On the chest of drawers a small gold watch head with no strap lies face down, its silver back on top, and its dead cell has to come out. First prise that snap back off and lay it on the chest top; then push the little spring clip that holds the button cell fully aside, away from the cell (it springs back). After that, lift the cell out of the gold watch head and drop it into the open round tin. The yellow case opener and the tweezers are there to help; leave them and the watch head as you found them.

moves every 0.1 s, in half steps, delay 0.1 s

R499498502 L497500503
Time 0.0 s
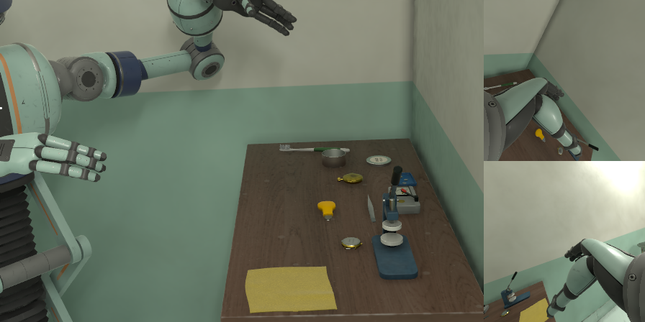C522 R436602509579551533557458430096t515488623i521606624m504606625r487607622e327649507 L513570634553537424429470436096t515512623i521394624m504394625r487393622e466606710

L497498503m500502500
Li498500500m500519499r500511501
Li496500500m500544485r500542494
R497498503 Li495500500m502554462r502563467
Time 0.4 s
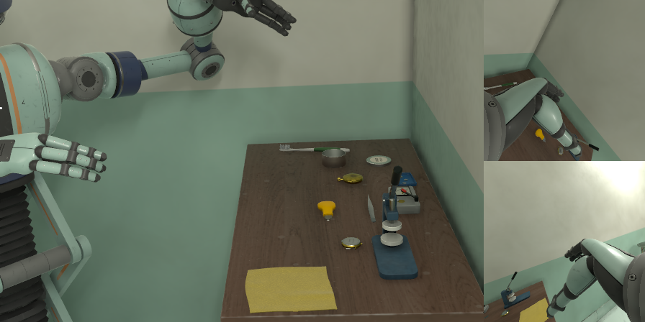C522 R436602509579551533557458430096t515488623i521606624m504606625r487607622e327649507 L513570634553537424429470436096t515512623i520394624m504408625r487402622e466606710

Lm502539457r503549448
Li498500500m502516471r502521457
Lr501502478
R499498502 Lm500501494
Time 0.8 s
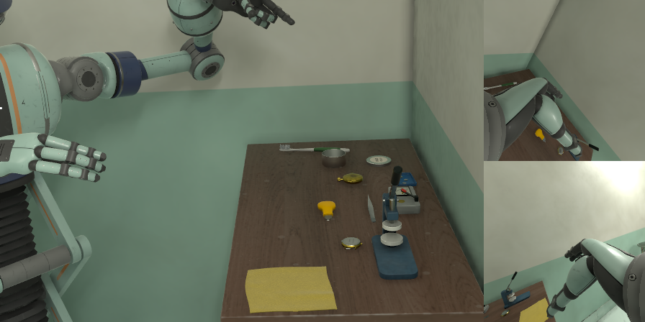C522 R436602509579551533557458430096t515488623i521606624m504606625r487607622e327649507 L513570634553537424429470436072t515512623i516395624m506456580r490461571e466606710

Lm500500495r500499497
Rm500498500
Ri498500500m500481499r500489501
Ri496500500m500456485r500458494
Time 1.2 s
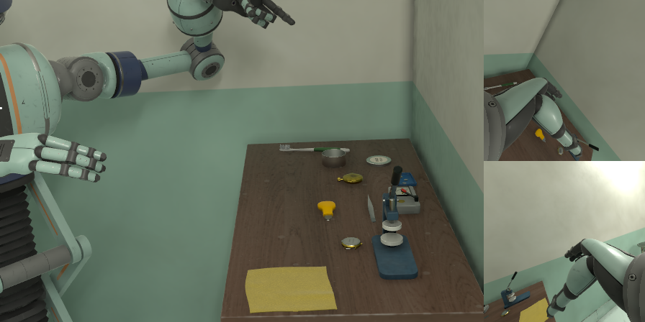C522 R436602509579551533557458430096t515488623i521606624m504604625r487606622e327649507 L513570634553537424429470436072t515512623i515394624m506457574r490459566e466606710

Ri495500500m502446462r502437467
Rm502461457r503451448
Ri498500500m502484471r502480459
Rr501497481
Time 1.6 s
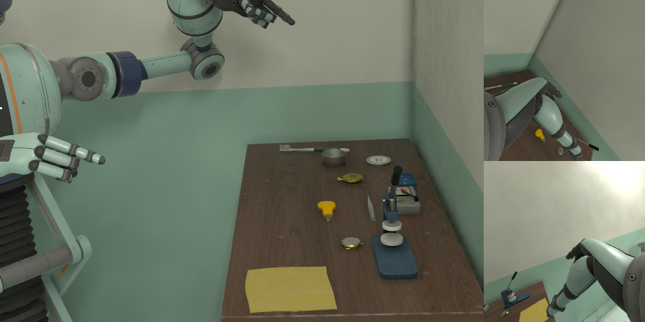C522 R436602509579551533557458430071t515488623i516604624m506544581r490539574e327649507 L513570634553537424429470436072t515512623i515394624m506457574r490459566e466606710

Rm500499494r500499494
Rm500500495r500501495
Rr500501496 L502510493502498501500t500496501i500503501
L509530481508494506500t500493502i500507502
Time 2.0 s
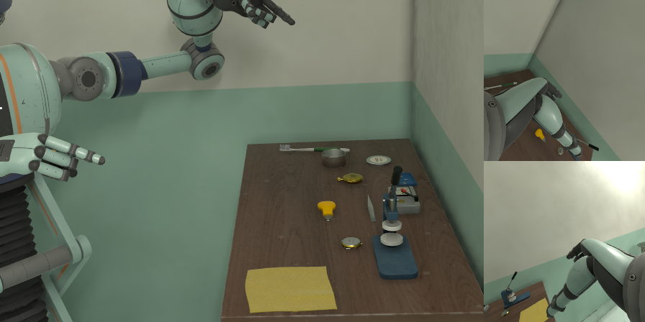C522 R436602509579551533557458430072t515488623i515606624m506543575r490540567e327649507 L513570634554537424429470436072t515512623i515395624m506457574r490459566e466606710

L518552464513490511500t500491501i500509501
L524570450516488514500t500490500i500510500
L526580443519486516500t500491499i500510497
L528584441521486515500t500491494i500510492
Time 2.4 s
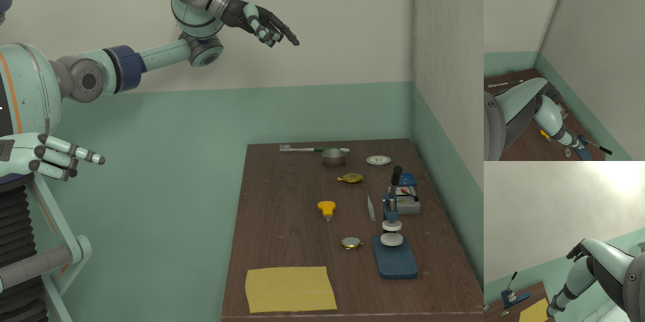C522 R436602509579551533557458430072t515488623i515606624m506543574r490540566e327649507 L517582625555549432437471428054t515500625i515407625m506457574r490459566e466598710

L528584443521484515500t500490488i500509488
L530584440521484515500t500489484i500506489e517372409
L529584439521486515500t500495491i500503493
L529584437521486517500i500501499
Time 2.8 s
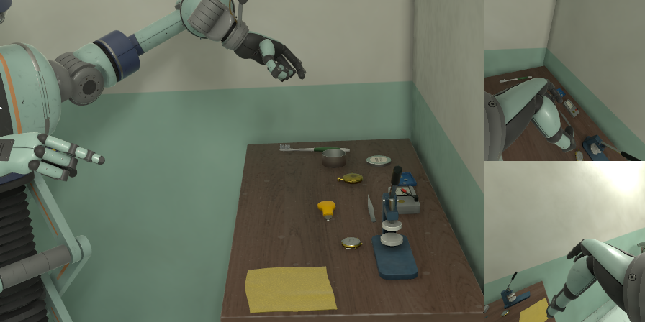C522 R436602509579551533557458430072t515488623i515606624m506543574r490540566e327649507 L524601613556564447449477417034t516486611i516419612m506457574r490459566e467574701

L531584438519486518500t500495499i500505500m500500499r500500499
L531582438519486516500t500499498i500502497m500500501r500501500
L531582438521486515500t500498501i500502499m501500500
L529582439521486515500t500493499i501507497m500500497r500500497
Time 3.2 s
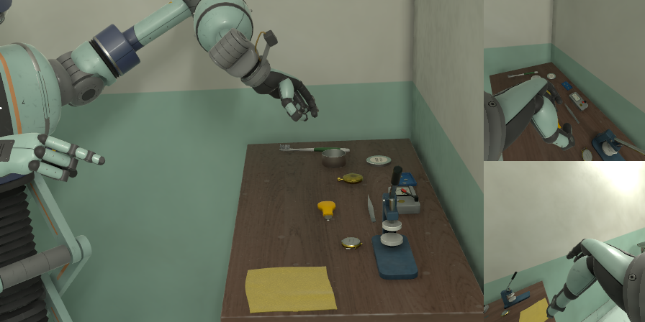C522 R436602509579551533557458430072t515488623i515606624m506543574r490540566e327649507 L532621598551579466462485409030t516484609i516423609m506457574r490460566e473561669

L529582439519486516500t500499499i500500499m500500499r500499500
L532582440519486516500t500497498i500503499m500500499r500499499
L530582440519486516500t500505499i499495499m500500502r500500502e514578348
L523570453514490513500e515596384
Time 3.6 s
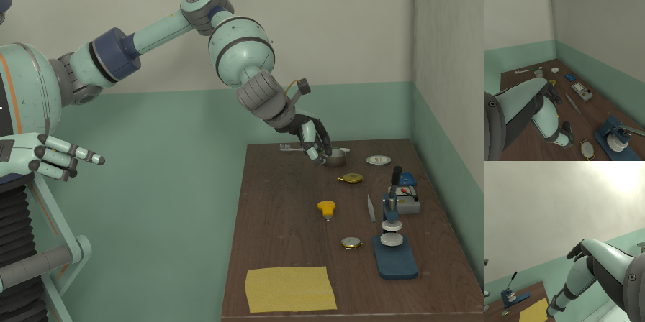C522 R436602509579551533557458430072t515488623i515606624m506543574r490540566e327649507 L538639585544588483473495404025t516481607i516425608m506457573r490459565e477568641

L510540477e512574435
Li500499500
L498494507499500498500
hold
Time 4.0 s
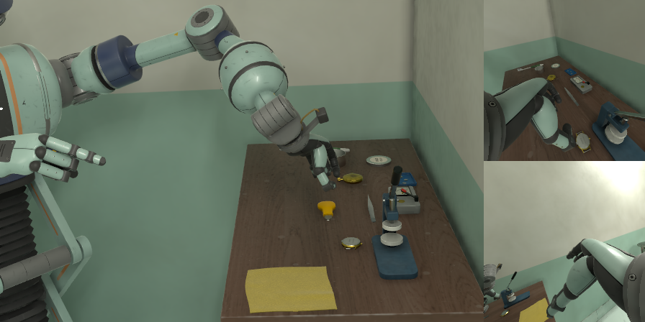C522 R436602509579551533557458430072t515488623i515606624m506543574r490540566e327649507 L540645582542590486475497403031t516485607i516422607m506457574r490460566e478576636

hold
L499498529501504498500
L499498558505508495500
L497494592507512494500
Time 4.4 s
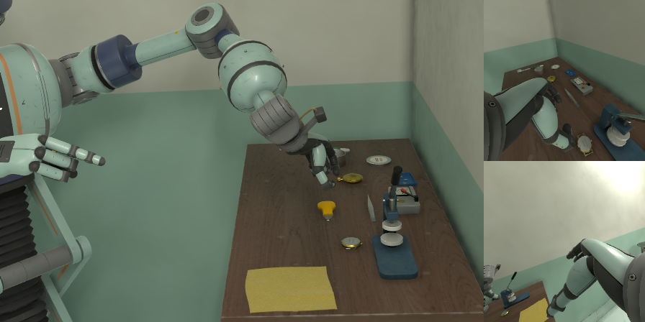C522 R436602509579551534557458430072t515488623i515606624m506543574r490540566e327649507 L540645587543589487473499404031t516485607i516422607m506457574r490460566e479574641

L497494606509514494500
L499494614510514491500
L500496616510516491500
L498496616511516493500
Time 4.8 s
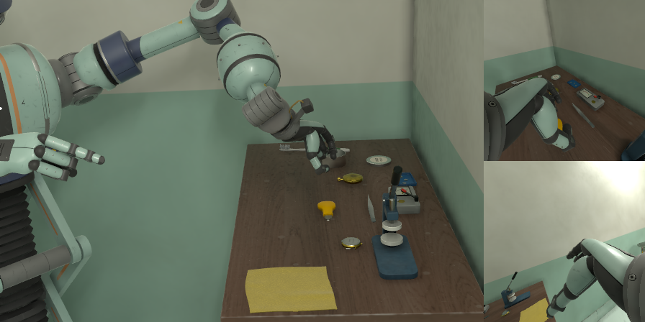C522 R436602509579551534557458430072t515488623i515606624m506543574r490540566e327649507 L540644609547587488463507408031t516485607i516422607m506457574r490460566e479572664

L498496618511516493500
L498494618510514491500
L497494615510514491500e480548605
L498496602509512494500
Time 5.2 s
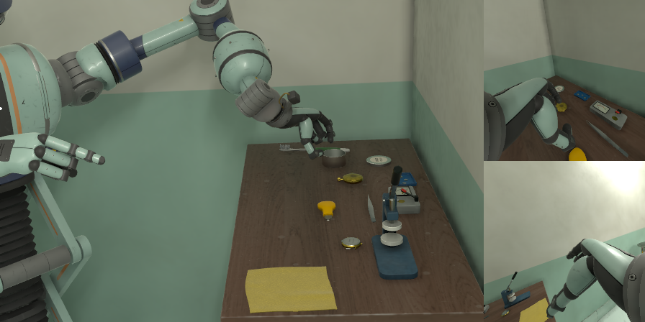C522 R436602509579551534557458430072t515488623i515606624m506543574r490540566e327649507 L540643632551585488453516413031t516485607i516422607m506457574r490460566e475580691

L497496590507510494500
L496494586507508494500e469606578
L496494569507508494500
L496498555505508497500
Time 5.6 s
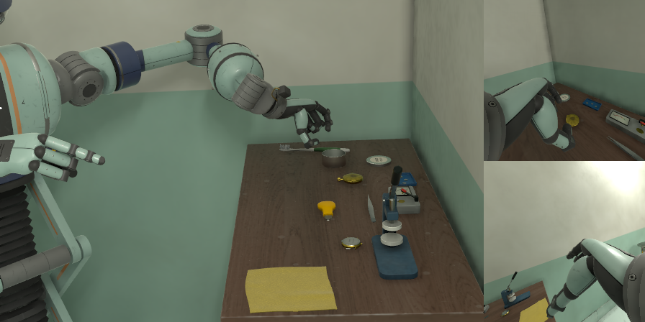C522 R436602509579551534557458430072t515488623i515606624m506543574r490540566e327649507 L540643646552584488448521417031t516485607i516422607m506457574r490460566e469598707

L496500549503508495500
L496500549503508495500
L498498546503506495500
L498496556505508495500
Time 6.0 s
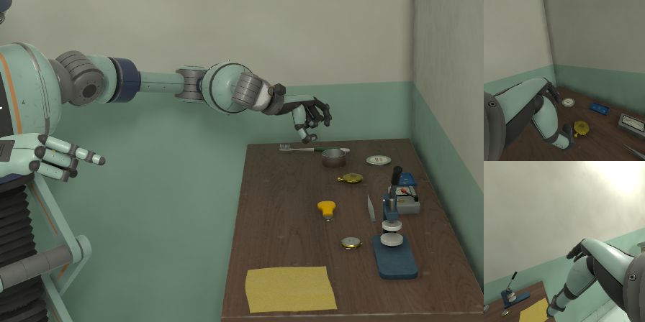C522 R436602509579551534557458430072t515488623i515606624m506543574r490540566e327649508 L541643657554583488444525421031t516485607i516422607m506457574r490460566e457627715

L497496569507510494500e457554516
L497498559505508497500
L498498532
hold
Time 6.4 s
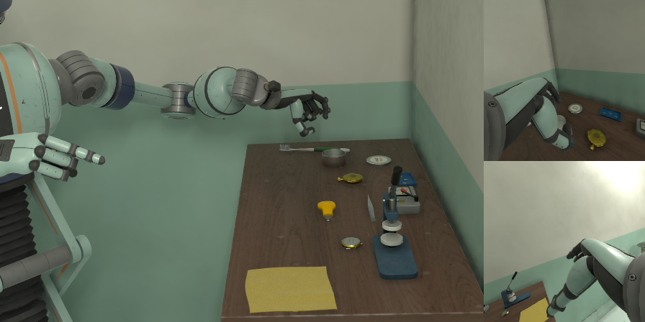C522 R436602509579551533557458430072t515488623i515606624m506543574r490540566e327649508 L541643668556582488441529425031t516485607i516422607m506457574r490460566e448637718

hold
hold
hold
hold
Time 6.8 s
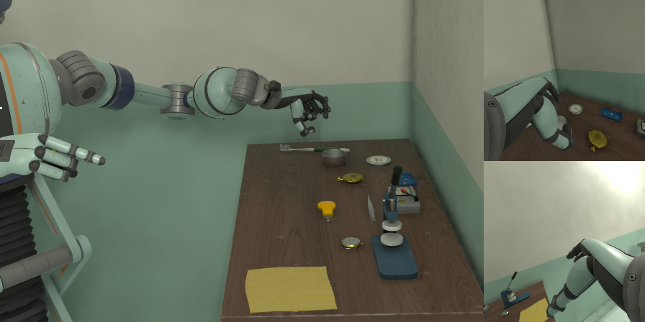C522 R436602509579551533557458430072t515488623i515606624m506543574r490540566e327649508 L541643668556582488441529425031t516485607i516422607m506457574r490460566e448637719

L495498503
hold
L497498503
hold
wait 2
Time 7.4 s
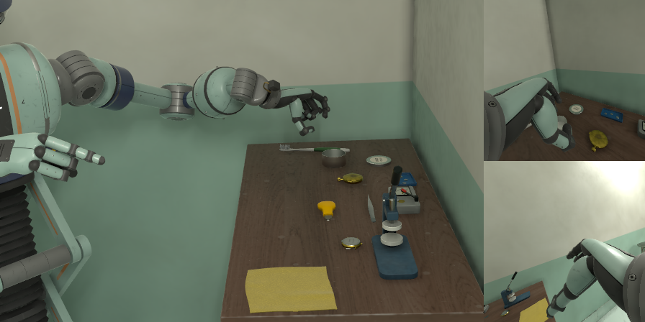C522 R436602509579551533557458430072t515488623i515606624m506543574r490540566e327649508 L540642668556582488441529425031t516485607i516422607m506457574r490460566e448637719

Le516514481
Le514536467
Le512548460
Le511546456
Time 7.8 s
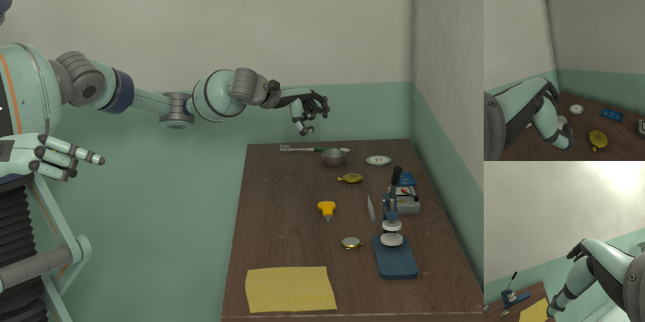C522 R436602509579551533557458430072t515488623i515606624m506543574r490540566e327649507 L540642668556582488441529425031t516485607i516422607m506457574r490460566e447642716

L498498501e512548451
Le511546447
Le510546444
L498498501499500498500e509546440
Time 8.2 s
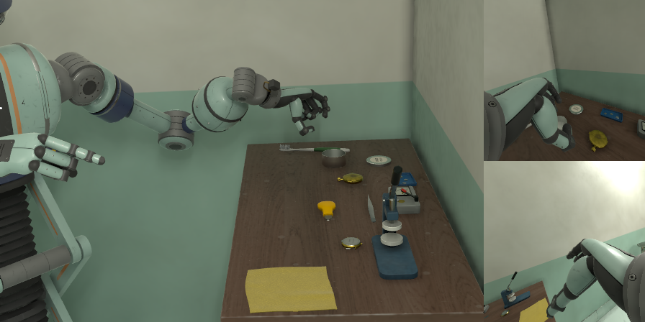C522 R436602509579551533557458430072t515488623i515606624m506543574r490540566e327649507 L540642668556582488441529425031t516485607i516422607m506457574r490460566e447653707

Le508546436
Le509542431
Le508538428
Le509534425
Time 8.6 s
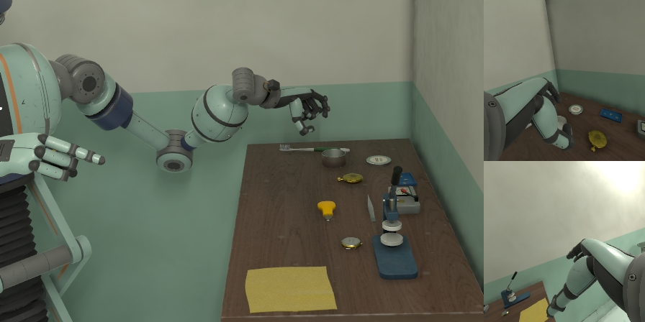C522 R436602509579551533557458430072t515488623i515606624m506543574r490540566e327649507 L540642668556582488441529425031t516485607i516422607m506457574r490460566e446663696

Le508532421
L498498501e508528419
Le507522417
Le507518417
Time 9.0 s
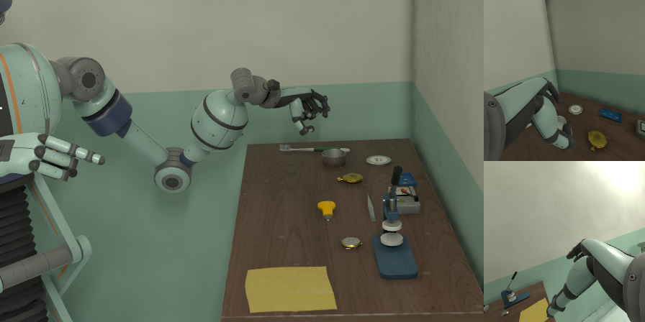C522 R436602509579551533557458430072t515488623i515606624m506543574r490540566e327649507 L540642668556582488441529425031t516485607i516422607m506457574r490460566e446672677

Le507516416
Le506510414
L499498496e507504416
L500500475498496501500e508498428
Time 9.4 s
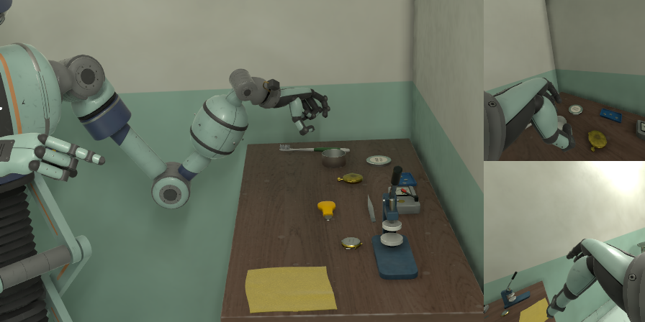C522 R436602509579551533557458430072t515488623i515606624m506543574r490540566e327649507 L540642668556582488441529425031t516485607i516422607m506457574r490460566e446675661

L499506451497492503500
L499510426493488506500
L498510407492486508500
L500510397492484508500
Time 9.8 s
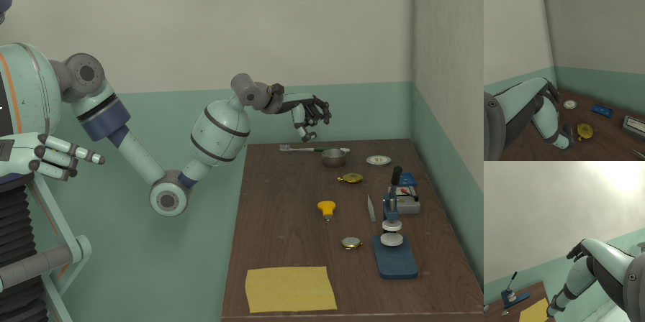C522 R436602509579551533557458430072t515488623i515606624m506543574r490540566e327649507 L540644656554583488445525420031t516485607i516422607m506457574r490460566e447674652

L499510395494484508500
L499510395494484508500e513472422
L499510395492484508500e518468435
L502512396492482508500e518464433
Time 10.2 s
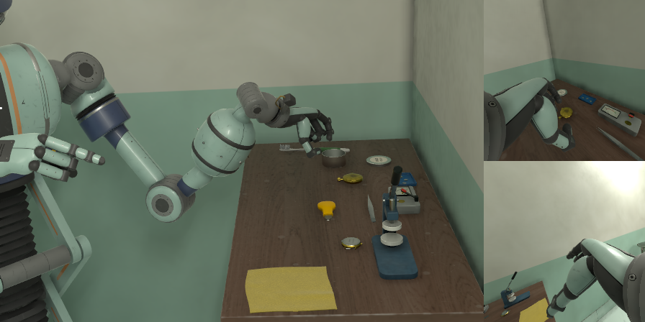C522 R436602509579551533557458430072t515488623i515606624m506543574r490540566e327649507 L541647631550586490455516412031t516485607i516422607m506457574r490460566e449669634

L500512397492482508500e512458427
L499512395492484508500
L499510395492484508500
L500510397492484508500
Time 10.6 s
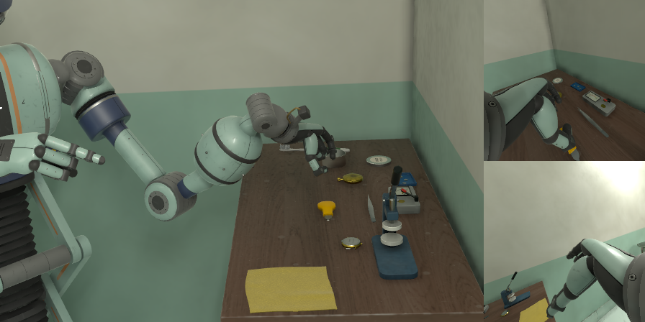C522 R436602509579551533557458430072t515488623i515606624m506543574r490540566e327649507 L541649612546588492464510407031t516485607i516422607m506457574r490460566e450663623

L500510397492484508500
L502514398492486508500
L505520401492486508500
L511532414
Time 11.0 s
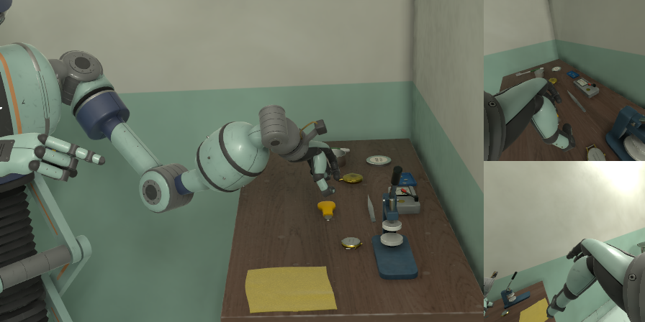C522 R436602509579551533557458430072t515488623i515606624m506543574r490540566e327649507 L542653587541591492476502403031t516485607i516422607m506457574r490460566e451648605

L517542431497496503500
L518544452498498501500
L515534469
L505518488
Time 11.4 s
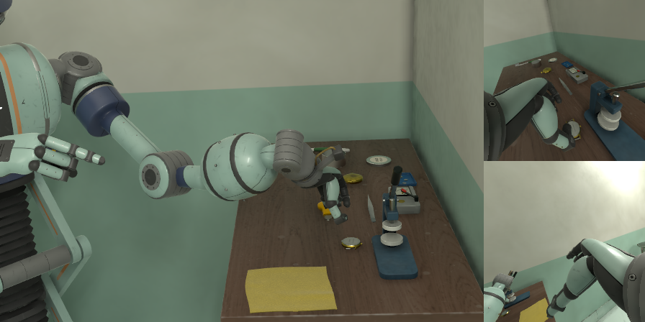C522 R436602509579551533557458430072t515488623i515606624m506543574r490540566e327649507 L545661575540591492478501402031t516485607i516422607m506457574r490460566e453641601

L498504501
hold
hold
hold
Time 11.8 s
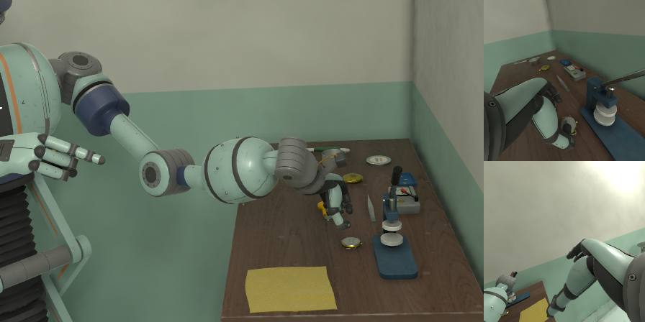C522 R436602509579551533557458430072t515488623i515606624m506543574r490540566e327649507 L546663574540591491478500402031t516485607i516422607m506457574r490460566e453640601

hold
L497496503
hold
hold
L497498505
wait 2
